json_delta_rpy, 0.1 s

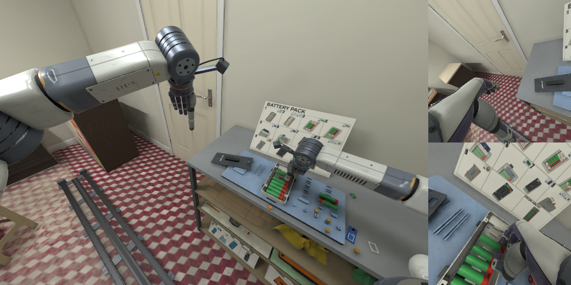R 487 -446 47, -8 17 -98, 63 -76 -18, 5, tips 18 32 107, 18 60 108, 7 44 63, -10 43 56, -22 42 51. L 589 -40 341, 0 0 -100, -100 0 0, 96, tips 15 12 123, 21 -106 124, 4 -106 125, -13 -107 122, -28 -104 102. Base. Camera 136 -20 559, 79 -18 -58, -23 -97 0

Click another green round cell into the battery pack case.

{"right": {"grip": 0.00}}
